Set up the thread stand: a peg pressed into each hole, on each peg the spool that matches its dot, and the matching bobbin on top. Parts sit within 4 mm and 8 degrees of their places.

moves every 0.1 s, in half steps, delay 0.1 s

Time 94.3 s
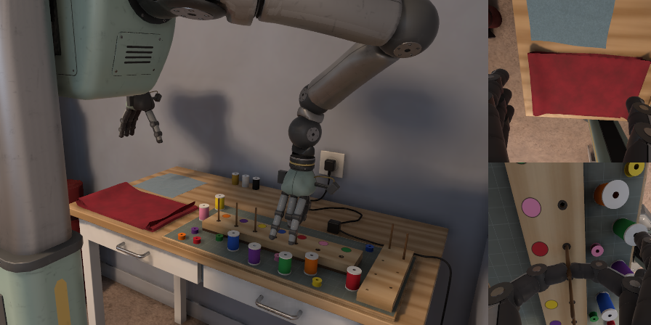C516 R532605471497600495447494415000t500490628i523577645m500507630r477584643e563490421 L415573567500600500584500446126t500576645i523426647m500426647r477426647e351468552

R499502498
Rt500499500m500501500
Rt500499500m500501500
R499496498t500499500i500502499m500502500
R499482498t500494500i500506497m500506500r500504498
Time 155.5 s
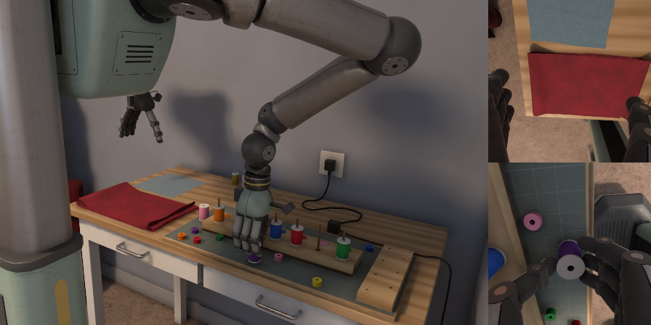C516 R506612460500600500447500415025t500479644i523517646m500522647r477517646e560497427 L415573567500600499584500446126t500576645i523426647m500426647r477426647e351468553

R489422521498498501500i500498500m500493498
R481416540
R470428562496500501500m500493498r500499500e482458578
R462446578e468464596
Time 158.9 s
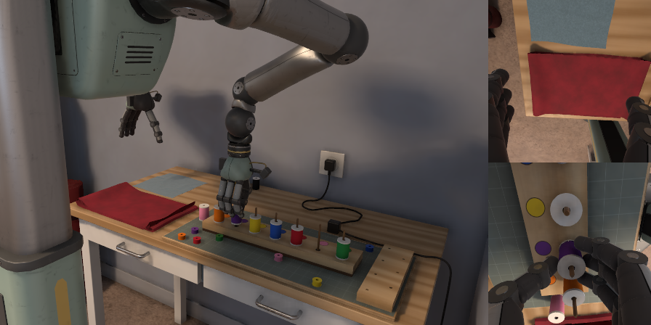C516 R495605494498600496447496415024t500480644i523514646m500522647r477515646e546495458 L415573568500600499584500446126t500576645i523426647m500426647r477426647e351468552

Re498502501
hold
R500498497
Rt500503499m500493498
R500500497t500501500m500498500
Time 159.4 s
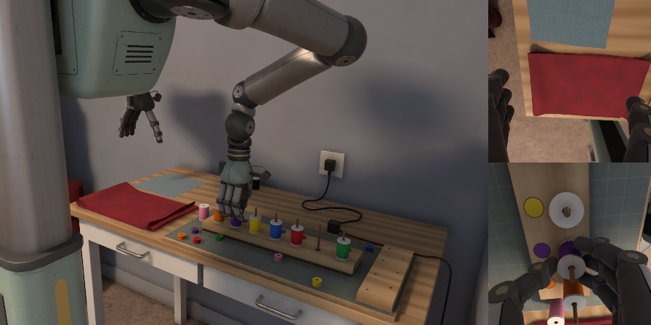C516 R495607494498600496448496415024t500480644i523514646m500522647r477515646e546495458 L415573568500600499584500446126t500576645i523426647m500426647r477426647e351468552

R500502497t500499500m500501500
Ri500501500r500501500
R499498498t500499500i500502500m500501500r500502500
R499484498t500499500m500501500
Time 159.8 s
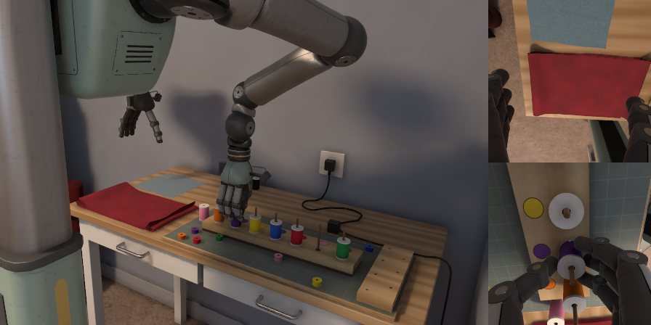C516 R495607494498600496448496415027t500478644i523514646m500523647r477515646e546496458 L415573568500600499584500446126t500576645i523426647m500426647r477426647e351468552

R499466498t500496500i500504500m500503500r500504500
R492444506t500492500i500509500m500506499r500509500
R479432519i500511501r500511501
R458448543m500503500e467470549
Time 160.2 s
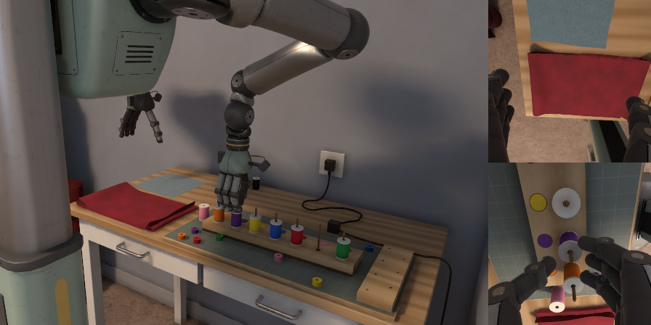C516 R493598495498600496448496415035t500474644i523520646m500527647r477520646e546492459 L415573567500600499584500446126t500576645i523426647m500426647r477426647e351468552

R435476563502500499500t500498500m500501500
R424496575503500498500i500503500m500499500
R424508572
R436534561504502499500
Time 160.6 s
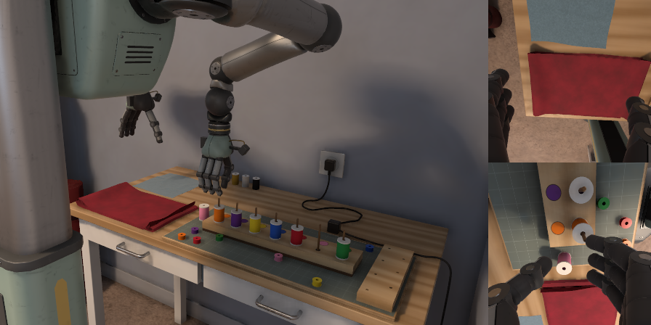C516 R479594510499600497448497415040t500471644i523527647m500529647r477527647e535489471 L415573568500600499584500446126t500576645i523426647m500426647r477426647e351468552

R452558545
R476560524504500499500
R492544509
R502522499
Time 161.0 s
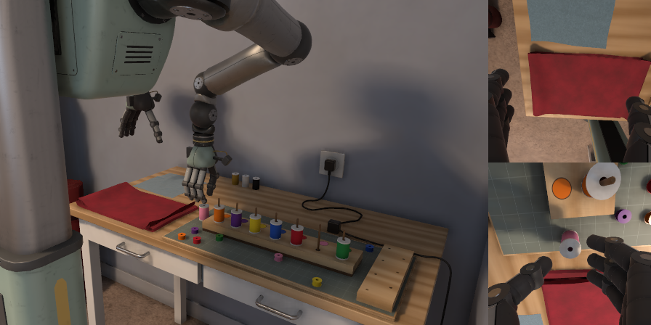C516 R470605519500600499447499415039t500471644i523528646m500528647r477527647e522497480 L415573568500600499584500446126t500576645i523426647m500426647r477426647e351468552

R500506497
hold
hold
hold
R503512495t500501500i500499500m500498500r500498500
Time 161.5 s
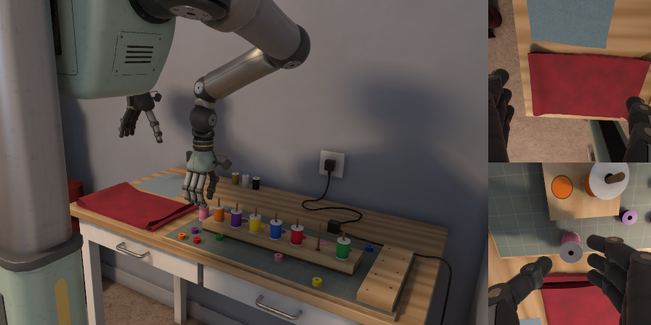C516 R470607519500600500447500415039t500471644i523528646m500528647r477527647e521499479 L415573568500600499584500446126t500576645i523426647m500426647r477426647e351468552

R505526493t500504500i500495500m500495500r500495500
R503532495t500508500i500492500m500492500r500491500
R502530496t500510500i500490500m500490500r500495500
R500516497t500504500i500495500m500495500r500495500
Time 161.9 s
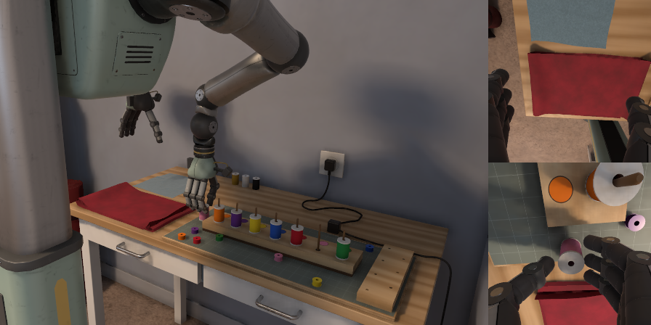C516 R470613518500600500447500415030t500475644i523523647m500523647r477522647e520501479 L415573568500600499584500446126t500576645i523426647m500426647r477426647e351468552

R500504497i500495500m500499500r500496500
Rt500501500i500501500m500498500r500498500
Rt500505498i500499499m500497498r500498499
Rt500507498i500499499m500496499r500498499
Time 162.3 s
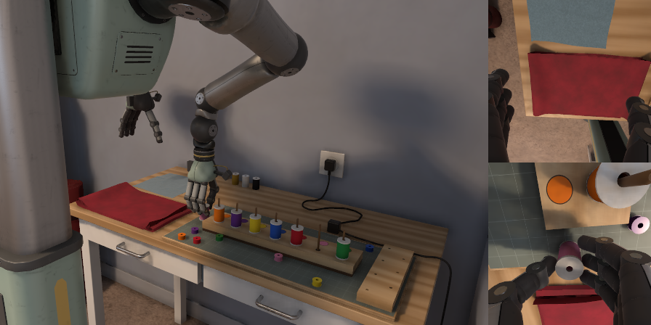C516 R470614518500600500447500415026t500477645i523518647m500521647r477518647e520503479 L415573568500600499584500446126t500576645i523426647m500426647r477426647e351468552

R500498497
R500490497i500498500m500494499r500498500
R500480497
R502460496m500492498e511470504
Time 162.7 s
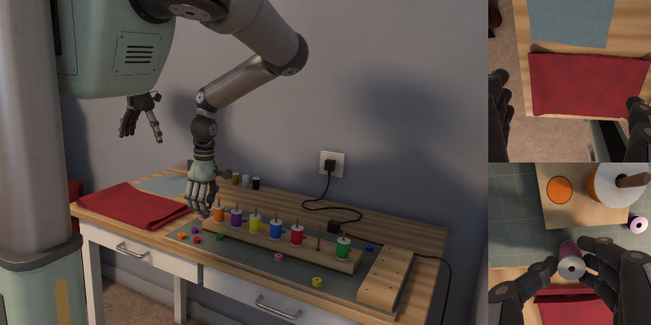C516 R470613518500600500447500415025t500480644i523517646m500522647r477516646e520502479 L415573568500600499584500446126t500576645i523426647m500426647r477426647e351468552

R508438491t500505499i500499500r500499500
R521420481i500499500m500491498
R537414469
R555426454498500501500
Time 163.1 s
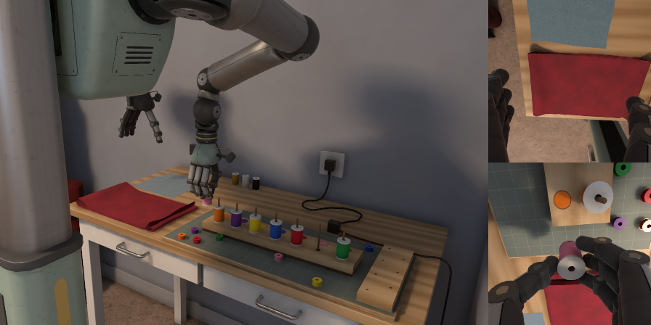C516 R473599516500600500447500415024t500480644i523516646m500522647r477515646e525494478 L415573568500600499584500446126t500576645i523426647m500426647r477426647e351468552

R570444440
R578464434t500506499i500499500r500499500
R579480433498500501500
R581490429
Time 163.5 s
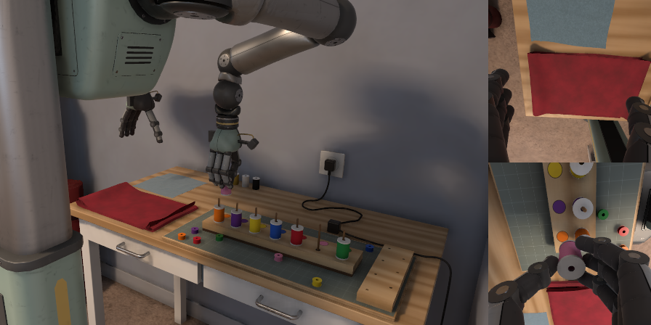C516 R489588503499600500447499415024t500480645i523515646m500522647r477515646e541485466 L415573567500600499584500446126t500576645i523426647m500426647r477426647e351468552

R581496429498500501500e559486416
R583498430498500501500t500506498i500499500m500490497r500498500e552482414
R584500429497500500500
R584500429497500500500
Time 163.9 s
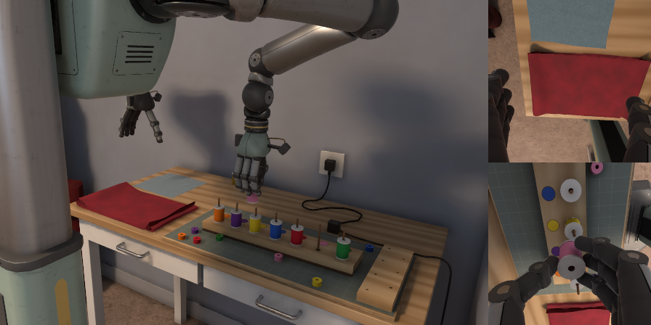C516 R508587488499600499447498415024t500480645i523514646m500522647r477513646e555482447 L415573568500600499584500446126t500576645i523426647m500426647r477426647e351468552

R583500430498500501500
R580498430498500501500
R581500429
R581500432498500501500
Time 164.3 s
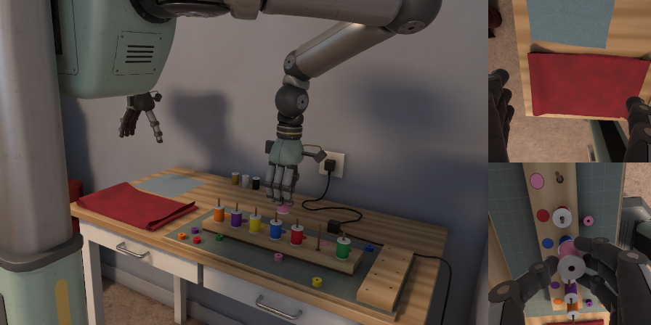C516 R526587473498600497447497415024t500480645i523514646m500522647r477512646e563480424 L415573567500600499584500446126t500576645i523426647m500426647r477426647e351468552

R575500436498500501500e505490415
R556502451e502488440
R538504468e499498460
R518502484e499502483
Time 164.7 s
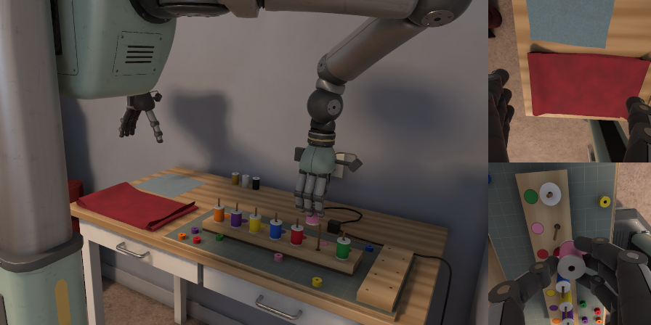C516 R541588460497600497447496415024t500480645i523514646m500522647r477512646e565478404 L415573567500600500584500446126t500576645i523426647m500426647r477426647e351468552

R503500495
hold
hold
hold
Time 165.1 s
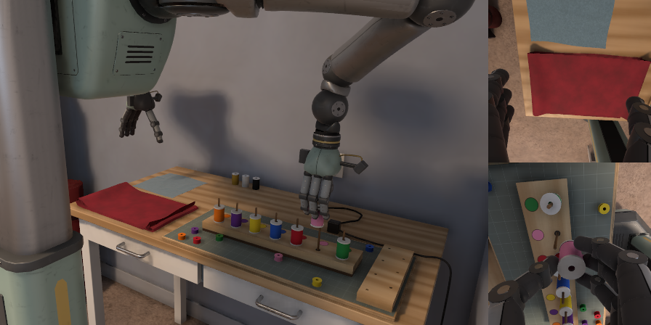C516 R543588459497600497447496415024t500480645i523514646m500522647r477512646e565478401 L415573567500600499584500446126t500576645i523426647m500426647r477426647e351468552

hold
hold
R497498500
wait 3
R506498511
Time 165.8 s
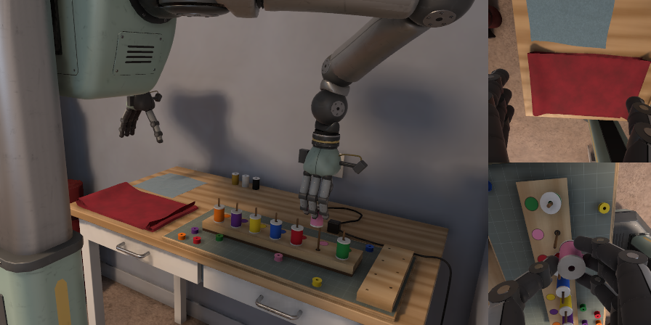C516 R542588459497600497447496415024t500480645i523514646m500522647r477512646e565478402 L415573567500600500584500446126t500576645i523426647m500426647r477426647e351468552

R514498522
R514500522
R508502514
R504504505
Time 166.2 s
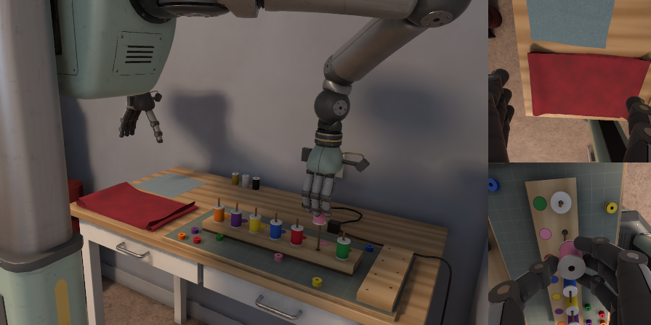C516 R545588463497600497447496415024t500480645i523514646m500522647r477512646e565478405 L415572567500600500584500446126t500576645i523426647m500426647r477426647e351468552

R500506500
R499510498
R499516498
R499530498
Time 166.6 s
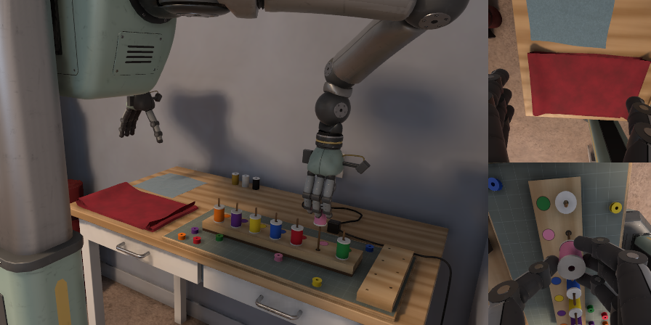C516 R545590464497600497447496415024t500480645i523514646m500522647r477512646e565479406 L415572567500600500584500446126t500576645i523426647m500426647r477426647e351468552

R499542498
R500548500500500500500
R499550498
R499542498
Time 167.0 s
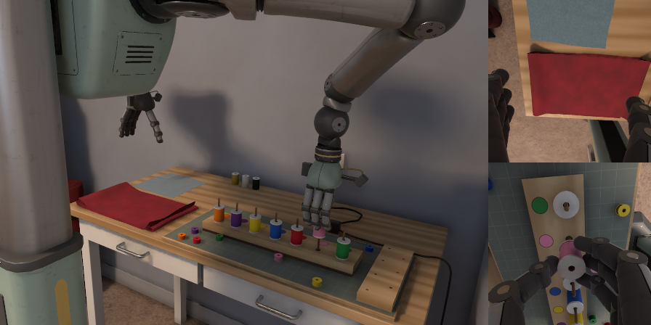C516 R545599464497600496447496415024t500480645i523514646m500522647r477512646e565483409 L415573567500600500584500446126t500576645i523426647m500426647r477426647e351468553

R499530498
R499516498
hold
hold
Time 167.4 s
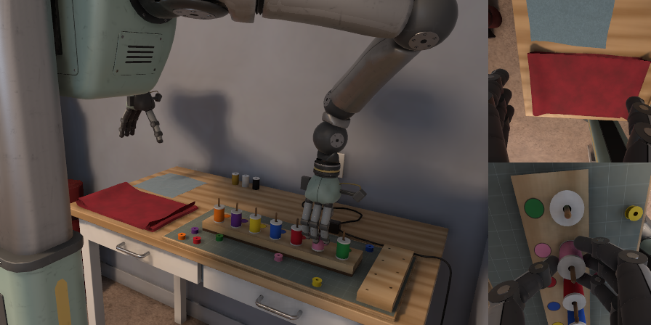C516 R545606464497600496447496415024t500480645i523514646m500522647r477512646e564487411 L415573567500600500584500446126t500576645i523426647m500426647r477426647e351468552

hold
R497500500t500503499m500494499
R497502500t500499500m500499500
Ri500501500m500501500r500501500
R499496498t500499500
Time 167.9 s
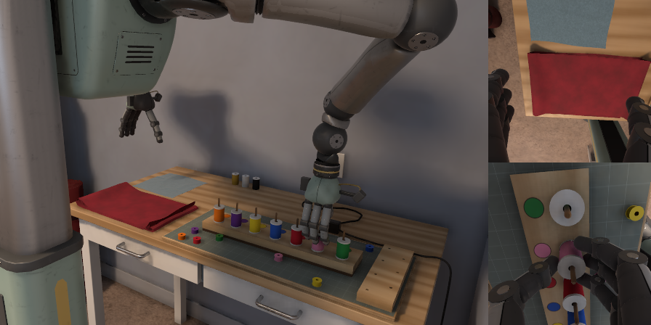C516 R545607464498600497447496415025t500480645i523514646m500522648r477512646e564487411 L415572567500600500584500446126t500576645i523426647m500426647r477426647e351468552

R499484498t500499500i500502500m500501500r500502500
R500466497t500499500i500502500m500501500r500502500e502482499
R506442501t500495500i500506500m500505499r500506500e504466489
R517432505t500492500i500511501m500507499r500513501
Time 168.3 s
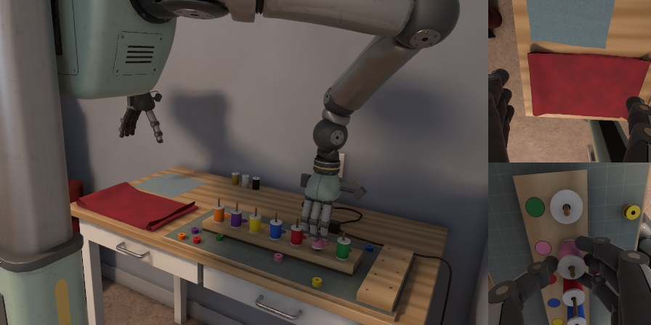C516 R545603464497600497447496415028t500478645i523515646m500524648r477514646e564485410 L415573567500600500584500446126t500576645i523426647m500426647r477426647e351468552

R545452515500506500500i500511501m500505499
R575482528500514500500m500502500r500509501
R590502534500522500500t500498500m500499500r500505500
R593516534499526498500i500502500
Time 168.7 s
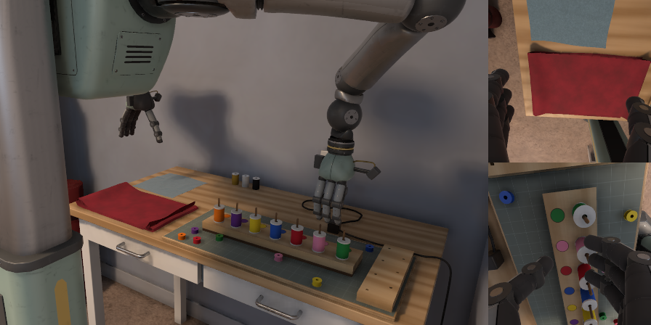C516 R555593468497600497443496418040t500471645i523526647m500529647r477525647e565480409 L415572567500600500584500446126t500576645i523426647m500426647r477426647e351468552

R589530532499530498500
R579542530500530500500
R564558524502528499500
R545570515500526497500
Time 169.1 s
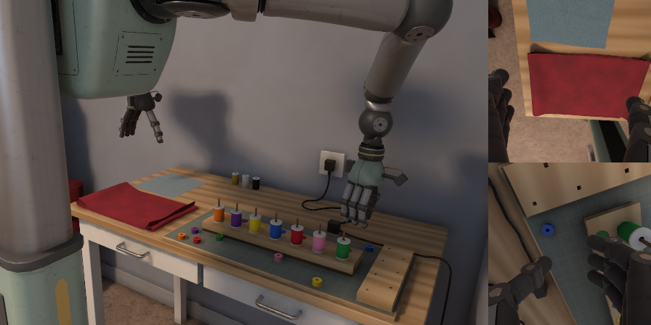C516 R575600475496600497427495432040t500471645i523527647m500528647r477528647e564484418 L415573567500600500584500446126t500576645i523426647m500426647r477426647e351468552

R525562509500520497500
R508540504502514499500
R502520499
hold
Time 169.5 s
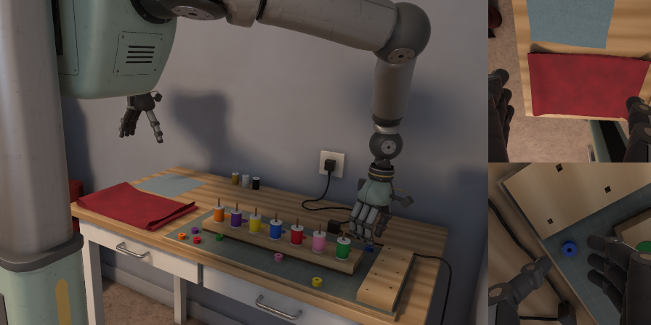C516 R582613478496600498417496445040t500471645i523527647m500528647r477528647e561493426 L415573567500600500584500446126t500576645i523426647m500426647r477426647e351468552

hold
hold
hold
hold
R499508498502500499500t500504500i500496500m500496500r500497500
